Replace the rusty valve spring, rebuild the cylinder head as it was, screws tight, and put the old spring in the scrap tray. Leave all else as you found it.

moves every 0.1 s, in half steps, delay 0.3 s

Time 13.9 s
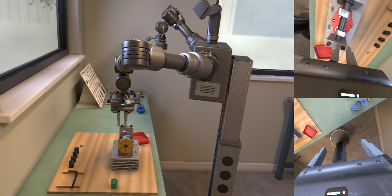C518 R520570650500600500522500598110e539494710 L474628533500600500400500498021e488535480

L500498502500634500500
L500500500500634500500e500498504
L500500500500636500500
L500500500500634500500
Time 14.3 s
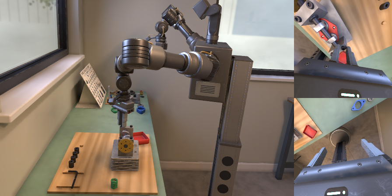C518 R520569650500600500522500598110e538494710 L474628533500600500437500577021e488534480

L500500500500634500500e500492502
L500500500500632500500
L500500500500634500500
L500500500500636500500e500494504
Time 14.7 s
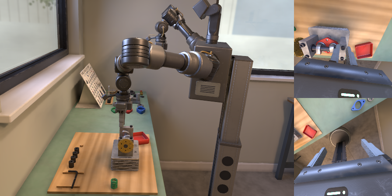C518 R520569650500600500522500598110e538494710 L474628534500600500521500598021e488533480

L500500500500636500500
L500498500500634500500
L502500500500634500500e500494502
L502500500500634500500
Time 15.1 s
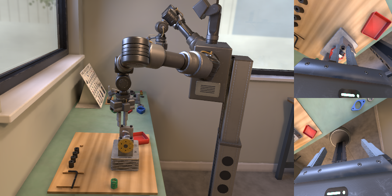C518 R520569650500600500522500598110e538494710 L474629533500600500589500545021e488532481

L500500500500618500479
L500500500500534500500
L500500500500442500500e500500500
L500500500500382500500
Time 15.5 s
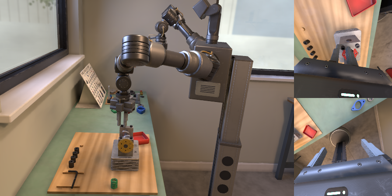C518 R520569650500600500522500598110e538494710 L474628533500600500591500458021e488531482

L500498500500368500500
L500498500500366500500e502502494
L500498500500364500500
L500498500500364500500
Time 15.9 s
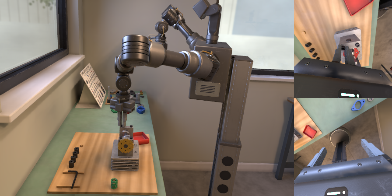C518 R520569650500600500522500598110e538494710 L474629534500600500596500472012e488531482

L500498500500366500500e500504498
L500498500500366502500
L500498500500366502500
L500498500500366500500e500504500
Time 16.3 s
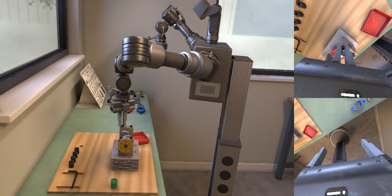C518 R520569650500600500522500598110e539494710 L474628534500600500582500558012e488533481

L500498500500366500500
L500498500500366500500e500502500
L500498500500366500500
L500498500500366500500e500500500
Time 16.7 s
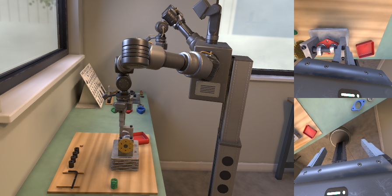C518 R520569650500600500522500598110e538494710 L474628534500600500506500600012e488534480

L500498500500366500500
L500498500500366500500
L500498500500366500500e500504498
L500498500500366500500
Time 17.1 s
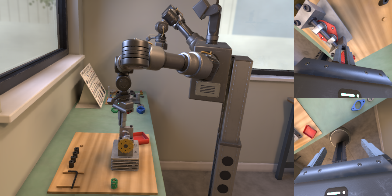C518 R520569650500600500522500598110e538494710 L474628534500600500426500567012e488534480

L500498500500364500500e500500500
L500498500500364500500
L500498500500366500500
L500498500500366500500e500502500
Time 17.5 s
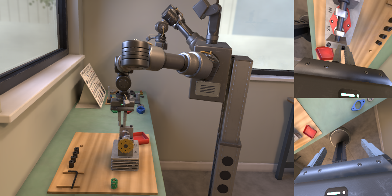C518 R520569650500600500522500598110e538494710 L474628534500600500401500484012e488535480

L500498500500374500500
L500498500500414500500
hold
hold
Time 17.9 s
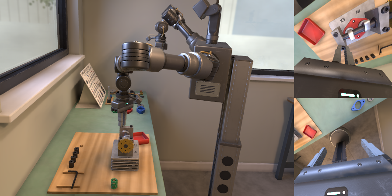C518 R520569650500600500522500598110e538494710 L474628534500600500451500413012e488536480

L500498500500500502500
hold
hold
hold
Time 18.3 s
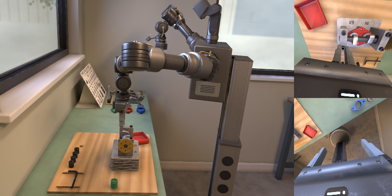C518 R520569650500600500522500598110e538494710 L474628534500600500486500401012e488536480

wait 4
L500498500500550500510
L500498500500600500500e502492498
L500498500500630500500
L500498498500634500500
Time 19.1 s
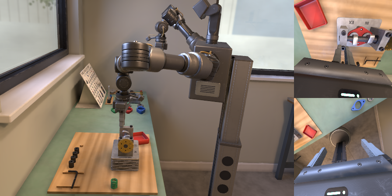C518 R520569650500600500522500598110e538494710 L474628534500600500486500401012e488536479

L502500500500636500500e500494502
L502500500498634500500
L500500500498634500500
L500500500500634500500e500498504
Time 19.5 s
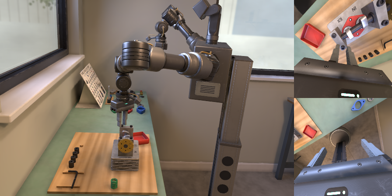C518 R520569650500600500522500598110e538494710 L474628534500600500423500436022e488536479

L500500500500634500500
L500500500500636500500e500492502
L500500500500634500500
L500500500500634500500
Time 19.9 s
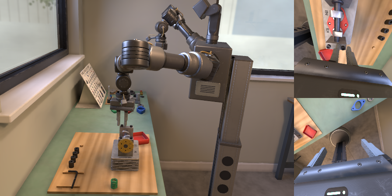C518 R520570650500600500522500598110e538494710 L474628534500600500402500520022e488535480

L500500500500634500500e500494502
L500500500500634500500
L500500500500634500500
L502500500500636500500e500494502
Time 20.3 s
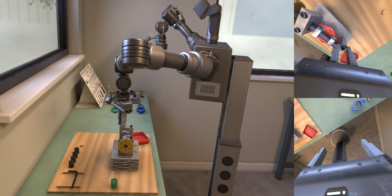C518 R520569650500600500522500598110e538494710 L474628534500600500455500589022e488534480

L502500500500636500500
L500500500500634500500
L500500500500634500500e502492498
L500500500500634500500
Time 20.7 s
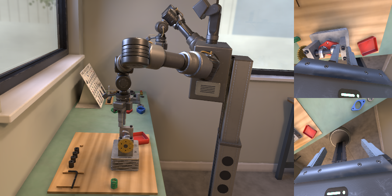C518 R520569650500600500522500598110e538494710 L474628533500600500542500591022e488533481

L500500500500636500500
L500500500500636500500e500494502
L500500500500634500500
L500500500500618500478
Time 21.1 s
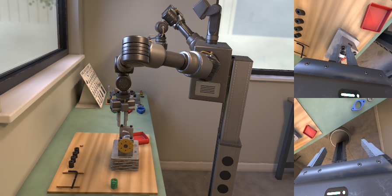C518 R520570650500600500522500598110e538494710 L474628533500600500597500525022e488532481

L500500500500534500500
L500500500500442500500e500500500
L500500500500382500500
L500500500500368500500
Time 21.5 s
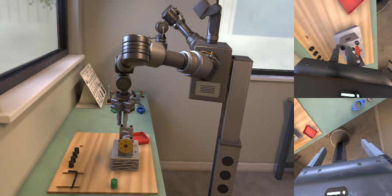C518 R520569650500600500522500598110e538494710 L474628533500600500581500442022e488531482

L500500500502366500500e502504494
L500500500502364500500
L500500500500364500500
L500500500500366500500e500504498
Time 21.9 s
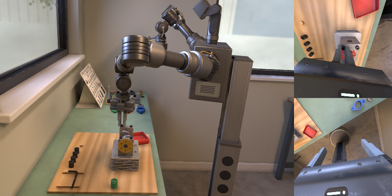C518 R520569650500600500522500598110e538494710 L474628533500600500600500493012e488532481

L500500500500364500500
L500500500500364500500
L500500500500364500500e498506502
L500500500500366500500
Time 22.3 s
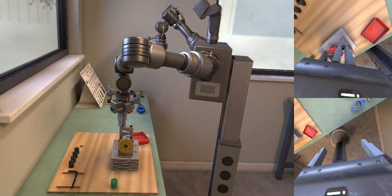C518 R520569650500600500522500598110e538494710 L474628533500600500568500574012e488533481

L500500500500366500500
L500500500500366500500e500504500
L500500500500366500500
L500500498500366500500
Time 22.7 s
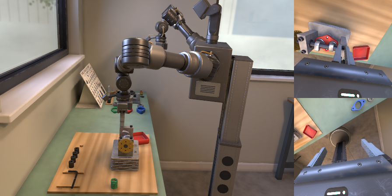C518 R520569650500600500522500598110e538494710 L474628534500600500484500599012e488533480

L500500498500364500500e500502498
L500500498500364500500
L500500498500366500500
L500500498500366500500e500506500
